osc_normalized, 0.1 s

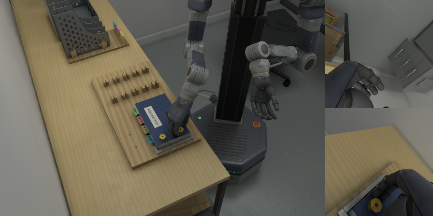R 478 -232 840, -1 1 -100, 84 -54 -2, 30, tips 15 24 124, 24 70 125, 6 70 126, -10 40 63, -22 39 57. L 458 103 980, 94 34 2, -4 6 100, 30, tips 15 -24 124, 21 -69 126, 4 -69 125, -13 -70 122, -28 -72 109. Base. Camera 1238 -129 1843, -64 -15 -75, -18 98 -3

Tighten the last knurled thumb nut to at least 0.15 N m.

[0.001, -0.002, 0.001, -0.002, 0.002, 0.286, 0.36, 0.000, 0.000, 0.000, 0.000, 0.000, 0.000, 0.000, 0.000, 0.000, 0.000, 0.000, 0.000, 0.000, 0.000, 0.000, 0.000, 0.000, 0.000, 0.000, 0.000, 0.000, 0.38, 0.000, 0.000, 0.000, 0.000, 0.000, 0.000, 0.000, 0.000, 0.000, 0.000, 0.000, 0.000, 0.000, 0.000, 0.000, 0.000, 0.000, 0.000]
